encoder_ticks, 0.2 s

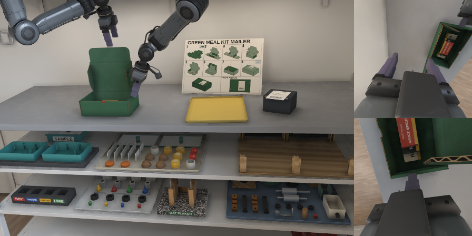R joints 14 38 -62 90 -43 -28 13, 294 -123 90, 1 38 -93, 100 -2 0, 0. L joints 9 4 -40 109 -27 -99 -25, 418 -5 327, 35 0 -94, -94 2 -35, 78. Torso joints 783. Base. Camera -1118 -590 534, 91 18 -36, 16 -98 -6
2212,2486,1346,3068,1561,1733,2199,0,2153,2089,1597,3290,1743,919,1765,78,783,0,0,2048

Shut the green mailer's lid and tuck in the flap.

2211,2478,1341,3048,1573,1740,2185,0,2153,2100,1587,3283,1744,935,1776,78,783,0,0,2048
